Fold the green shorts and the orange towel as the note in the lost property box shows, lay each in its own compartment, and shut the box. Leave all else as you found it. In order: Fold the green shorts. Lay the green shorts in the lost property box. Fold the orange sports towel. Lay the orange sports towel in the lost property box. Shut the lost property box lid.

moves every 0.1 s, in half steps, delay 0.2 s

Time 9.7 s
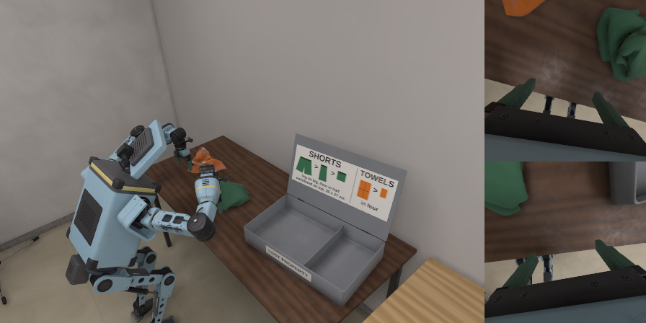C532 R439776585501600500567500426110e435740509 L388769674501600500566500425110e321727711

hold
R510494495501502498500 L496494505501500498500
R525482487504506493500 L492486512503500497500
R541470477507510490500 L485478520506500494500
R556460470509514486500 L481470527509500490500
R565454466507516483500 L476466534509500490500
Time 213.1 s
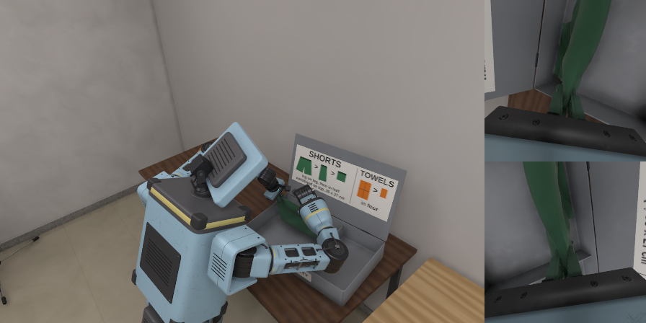C532 R558779552524591533564460565010e559740458 L525778585533591525436541435010e441712608

R497504497
hold
hold
hold
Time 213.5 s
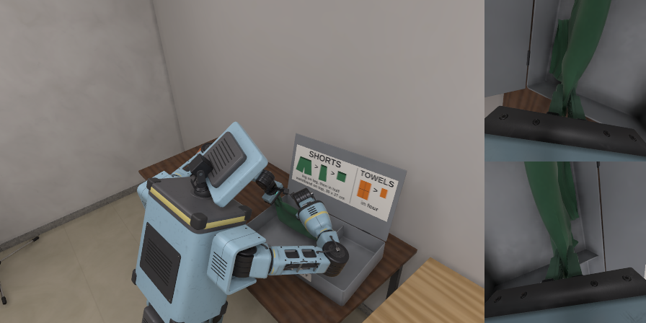C532 R557780551523592533564461566010e559741457 L524780583532592524435539435010e441712608

hold
hold
L500500500
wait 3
R494508494497500501500 L494508494497500501500
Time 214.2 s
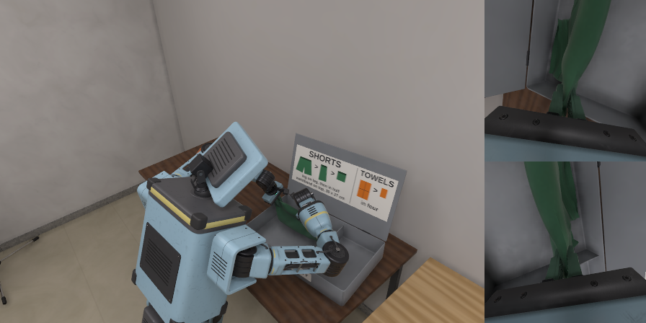C532 R557780551523592533564461566010e559741457 L524780583532592524435539435010e441712608

R486518485494500504500 L486518485494500504500
R480530479492500506500 L480530479494500506500
R474536475491500508500 L474536475493500508500
R471540472491500510500 L473540472491500510500
R473540472491500510500 L473538472489500509500
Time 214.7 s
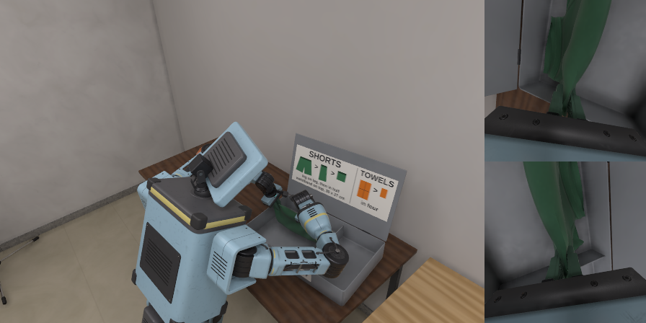C532 R554785547520594529566466567010e558743455 L520785580528594520434534433010e441716608

R473540472491500510500 L473540472489500509500
R473542474490500511500 L473542474491500510500
R474542475488500511500 L474542475490500511500e503518499
R474542475486500512500 L475542473487500513500e503518497
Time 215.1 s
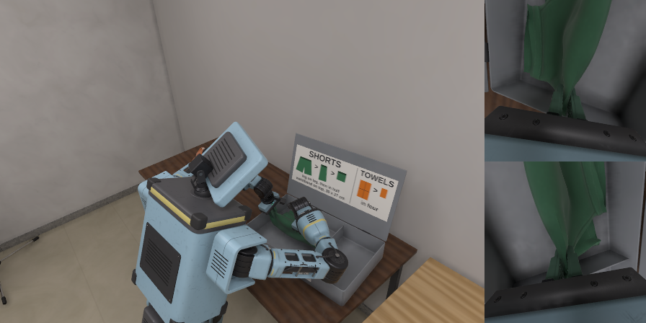C532 R548794541513597522568475569010e557747453 L515794574522597513432524431010e441721608

R474542475486500512500 L474542475486500512500
R476540476487500513500 L476540477486500512500
R481536479490500511500 L479536481491500510500
R486524485493500508500 L486524485493500508500
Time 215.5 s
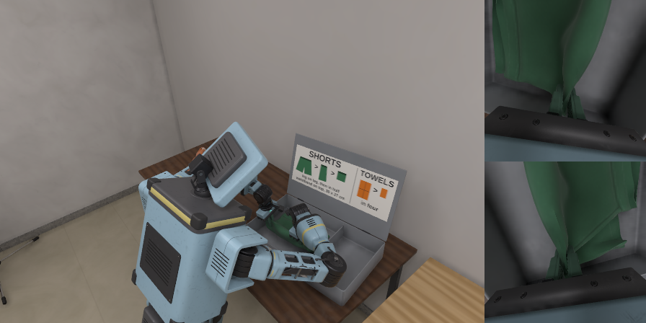C532 R542803536504599512570489571010e556751453 L509803569513599504430512429010e441726608

R492512493 L492512491
hold
hold
hold
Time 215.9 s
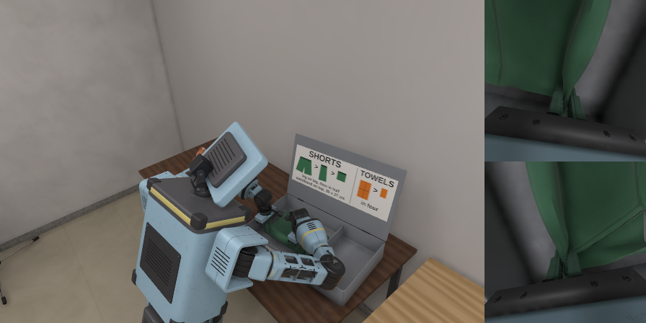C532 R539808533499600508570495571010e555753452 L506808566508600500430505429010e441729607

R500500500500500500524 L500500500500500500524
hold
hold
hold
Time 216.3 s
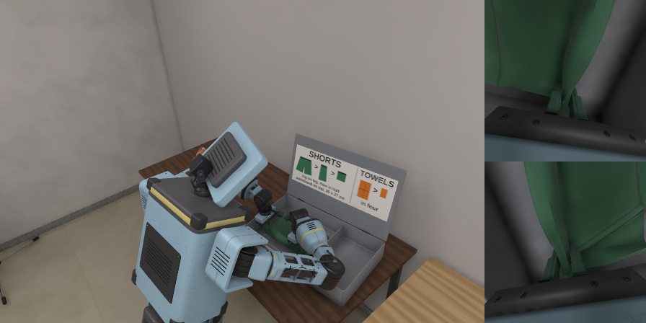C532 R539808533499600508570495571033e555753452 L506808566508600500430506429029e441729607

hold
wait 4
R489496488 L489496490
R478490476 L478492478
R469480467 L468480469
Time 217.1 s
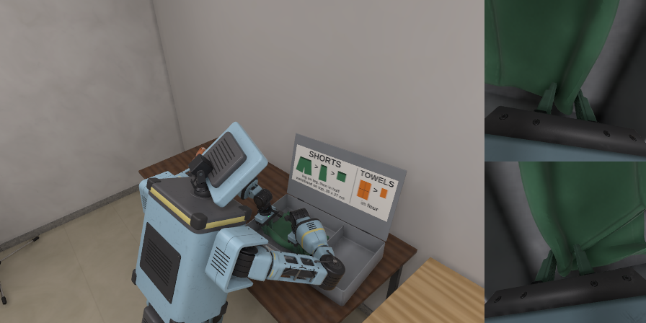C532 R539808533499600508570495571034e555753451 L506808566508600500430505429034e441728607

R465468466e509486480 L465468464e493478508
R469454471 L472452470e496468507
R481442481 L483440482e493464508
R494434494501500498500 L494434494501500498500e494462506
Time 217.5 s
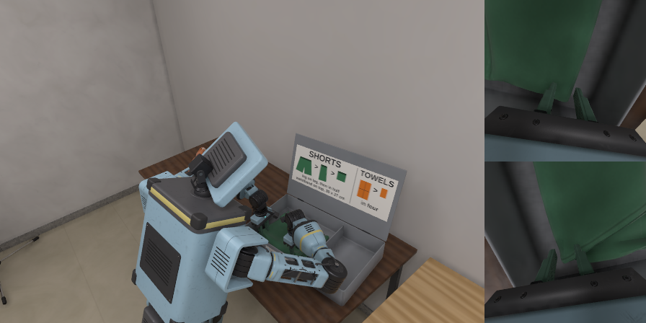C532 R532802526499600509570494571034e557750447 L499802559508600500430506429034e439724609

R501436503503500497500 L501436503503500497500
R508434509506500496500 L510434509506500496500
R515434513506500494500 L515434513506500494500
R516436516507500492500 L516436516507500492500
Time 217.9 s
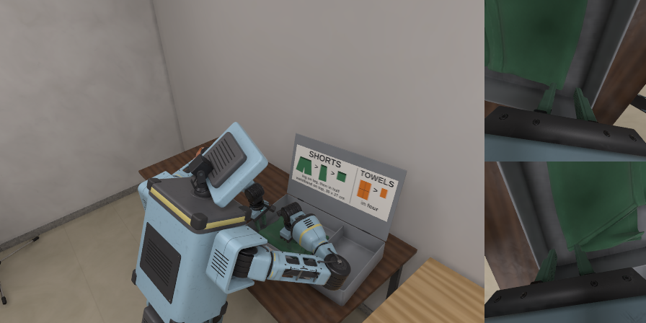C532 R531788525501599511570492571034e559744448 L498788558510599502430508429034e438716610

R517438518507500492500 L517438518509500492500
R520438521509500492500 L520438521509500492500e497458497
R524442524509500490500 L524440523509500490500
R520454521509500492500 L523454520509500492500
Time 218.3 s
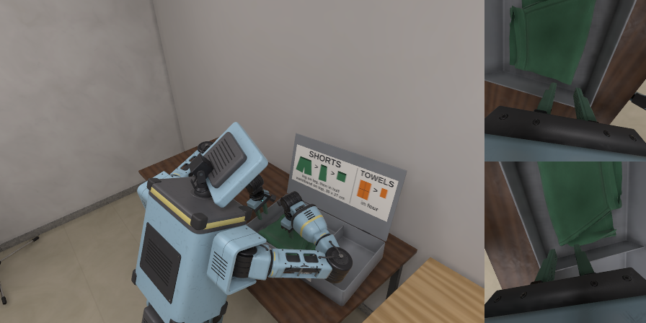C532 R535774529507598516569484570034e561738451 L502774562516598507431517430034e437708610

R516470516506500494500 L516470516506500496500
R510484509 L510484509503500497500
R503494503
hold
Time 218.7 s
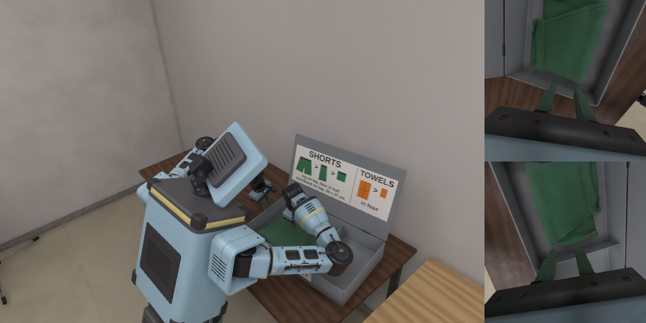C532 R539765533512597522568476569034e561735453 L506765565521597512432524431034e436703609

hold
R514508515499500497466
R527516534500502494500
R538524550499504489500 L500500500
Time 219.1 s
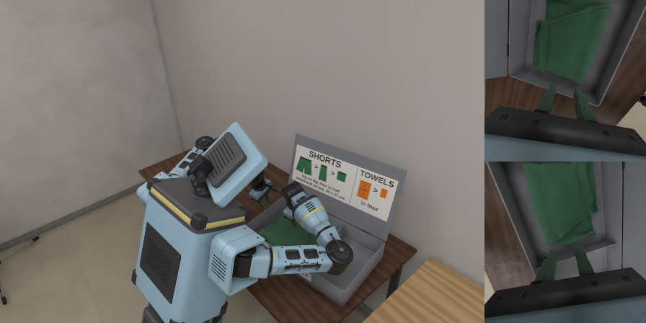C532 R540765534513597521568476569034e561735454 L506764566522597513432524431034e436703609

R547532557500504487500
R549538558500504487500e490502539
R547542555500504485500e489502541
R546544553500504487500
